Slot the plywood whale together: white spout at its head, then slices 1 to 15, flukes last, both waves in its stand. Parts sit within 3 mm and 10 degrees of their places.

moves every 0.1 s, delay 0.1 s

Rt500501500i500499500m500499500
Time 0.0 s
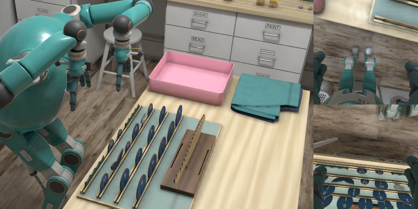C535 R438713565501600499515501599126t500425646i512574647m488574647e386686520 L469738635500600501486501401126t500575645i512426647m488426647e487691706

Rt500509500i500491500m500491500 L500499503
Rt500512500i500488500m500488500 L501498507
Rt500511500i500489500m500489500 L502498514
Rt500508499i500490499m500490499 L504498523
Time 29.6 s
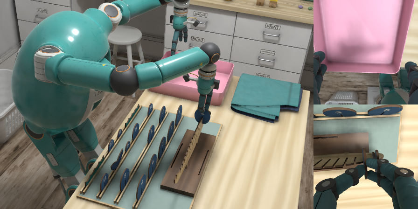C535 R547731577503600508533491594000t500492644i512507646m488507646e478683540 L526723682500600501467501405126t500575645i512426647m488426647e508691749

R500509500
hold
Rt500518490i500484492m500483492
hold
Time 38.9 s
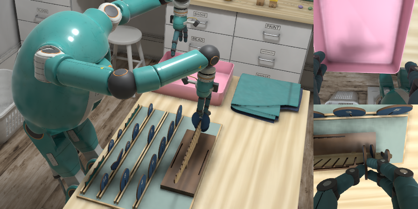C535 R545731572502600507532493594000t500493645i512508646m488507646e477685538 L526723682500600501467501405126t500575645i512426647m488426647e508691749

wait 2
R500501500
hold
Rt500516492i500486493m500486493
R500500500t500505498i500495498m500495498
Rt500499500i500501500m500501500
R500499500t500498500i500502500m500502500
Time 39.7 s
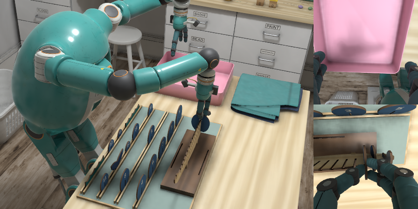C535 R545733572502600507532493594000t500492645i512508646m488508647e477686537 L526723682500600501467501405126t500575645i512426647m488426647e509691749

R500498500t500497500i500503500m500503500
R500494500t500496500i500504500m500504500
R500490500t500495500i500504500m500504500
R499488500
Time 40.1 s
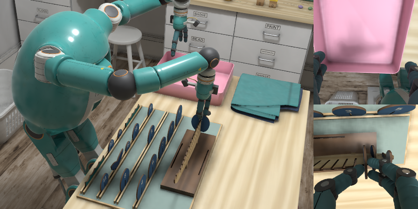C535 R545732572502600507532493594006t500489645i512511647m488511647e477685537 L526723682500600501467501405126t500575645i512426647m488426647e509691749

R498489499
R493494495
R488500493
R491506494
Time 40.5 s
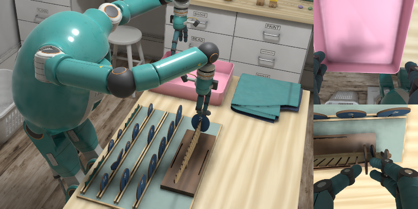C535 R544728571502600507532493594012t500485645i512514647m488514647e475683536 L526723682500600501467501405126t500575645i512426647m488426647e509691749

R497509498
R500511500
R500512501m500501500
R500512500
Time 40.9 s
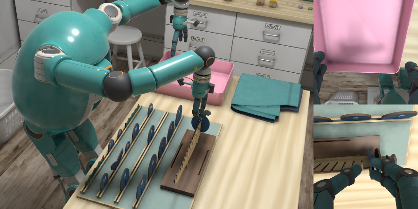C535 R541731570503600507532492594012t500485645i512514647m488513646e474685534 L526723682500600501467501405126t500575645i512426647m488426647e509691749

R500511500
R500509500m500502501
R500507500
R500505500m500502501
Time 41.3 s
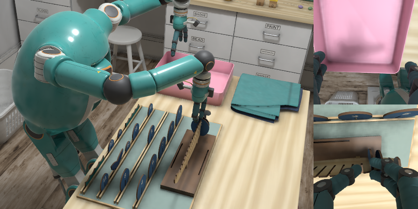C535 R542735570503600507532492594012t500485645i512514647m488513646e474687533 L526723682500600501467501405126t500575645i512426647m488426647e509691749

Rm500503501
hold
hold
R498497500500504501500m500504502
R495491501499509501500
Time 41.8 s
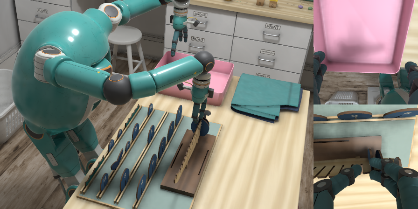C535 R542735570503600507532492594012t500485645i512514647m488513645e474687533 L526723682500600501467501405126t500575645i512426647m488426647e509691749

R490491502499520500500m500502501e494490495
R485496503499531501500m500499500e491491492
R482501503498537502500e491494491
R482505504498538502500m500498499e491497491
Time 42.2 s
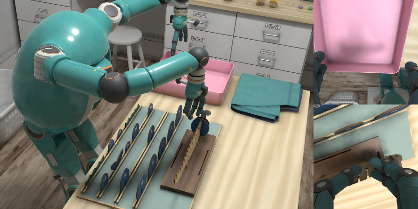C535 R536733571504600505564494577013t500485645i512514647m488516647e471684531 L526723682500600501467501405126t500575645i512426647m488426647e508691749

R482505504499539501500e491498491
R482505503499539501500e491497492
R481509503500539502500e493499493
R482508504500538502500e493499493
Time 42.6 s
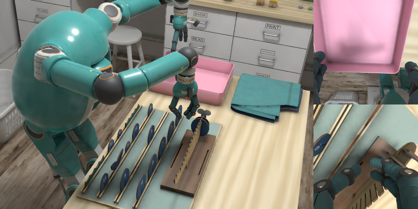C535 R528735572504600502596496528012t500485645i512514647m488515646e467683527 L526723682500600501467501405126t500575645i512426647m488426647e508691749

R483508504500536502500e494499494
R485506503500533501500
R489504502501525501500
R493504501501516501500
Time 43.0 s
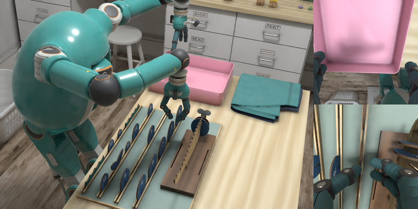C535 R521738574503600501597498477012t500485645i512514647m488515646e464682524 L526723682500600501467501405126t500575645i512426647m488426647e509691749

R497503500500508501500
R499501500
hold
hold
R499502500
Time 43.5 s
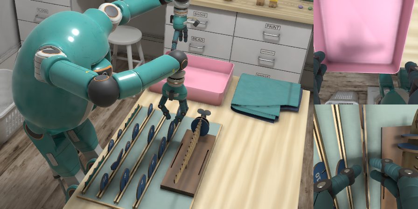C535 R520739574502600502594499467012t500485645i512514647m488515646e463682523 L526723682500600501467501405126t500575645i512426647m488426647e508691749

R497505501500499499500
R498510500
R499514500500500500500t500504500i500495500m500497500
R500512500t500505500m500496500
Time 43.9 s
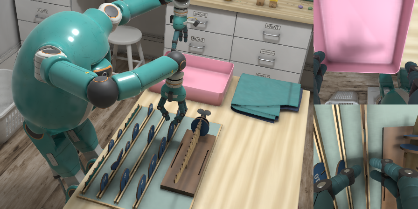C535 R519741574503600502595498468012t500485645i512514647m488515646e463683523 L526723682500600501467501405126t500575645i512426647m488426647e508691749

R500507500i500495500m500496500
Rt500505500i500494500m500496500
Rt500505500i500494500m500496500
Rt500499500i500499499m500496500
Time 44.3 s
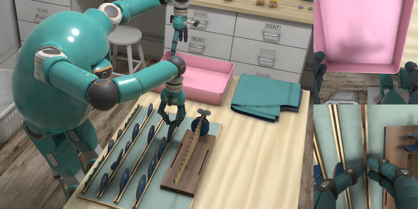C535 R519745574502600502595498468003t500490645i512509647m488510646e463685522 L526723682500600501467501405126t500575645i512426647m488426647e509691749

Rt500499500i500500499m500498500
R500499500t500510495i500491496m500495497
R500490500t500520491i500485494m500489495
R502479500500498500500t500525486i500481491m500484492
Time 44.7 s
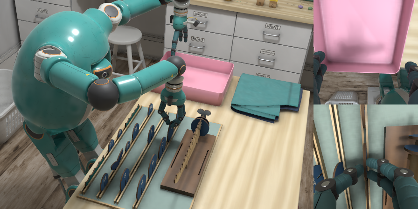C535 R519745574502600502595498468001t500490646i512508647m488508646e463685522 L526723682500600501467501405126t500575645i512426647m488426647e509691749

R506469499500489500500t500523487i500481491
R511464497500480500500e503484507
R516465496500473499500t500521488e505485509
R518471495500468499500m500483492e507490510
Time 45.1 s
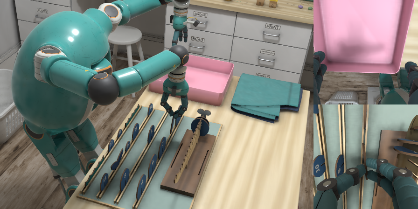C535 R522732573502600502599498483000t500493645i512507647m488508646e464680524 L526723682500600501467501405126t500575645i512426647m488426647e509691749

R518476495500466499500
R519477495500465498500
R520480494500464498500
R520481495501464499500
